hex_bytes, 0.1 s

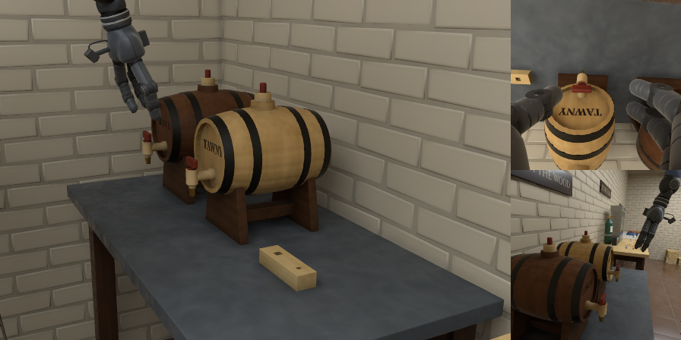R -234 211 1297, 25 95 20, -49 -5 87, 80, tips 0 -52 177, 15 50 178, -15 51 178. Camera 521, 0 26 97, 100 -1 0

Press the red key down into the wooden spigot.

done
